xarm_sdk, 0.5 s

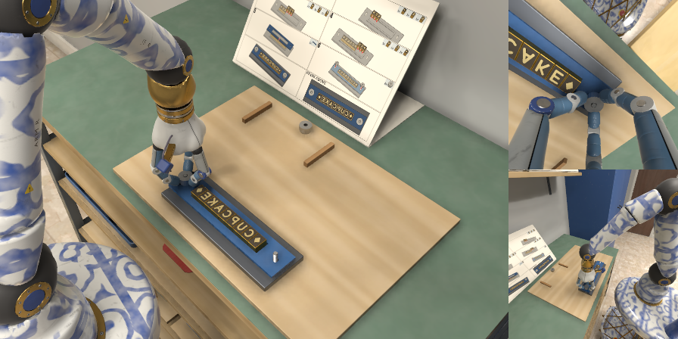R 381 162 57, -1 1 -100, -28 96 1, 22, tips 0 -18 146, 17 8 146, -16 11 146. Base. Camera 104 -476 778, 39 58 -72, 82 -58 -2
arm.set_servo_cartesian([380.7, 161.8, 57.2, 179.3, -0.2, -163.7])
arm.set_gripper_position(129)
arm.move_thumb(0.0, -17.7, 145.6)
arm.move_index(17.5, 8.1, 145.9)
arm.move_middle(-16.3, 10.6, 145.6)
base.move(0.0, 0.0, 0.0)

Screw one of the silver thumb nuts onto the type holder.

arm.set_servo_cartesian([381.7, 161.5, 57.2, 179.9, -0.2, -228.5])
arm.set_gripper_position(40)
arm.move_thumb(0.0, -10.3, 142.6)
arm.move_index(3.3, 4.1, 139.9)
arm.move_middle(-6.3, 1.6, 140.6)
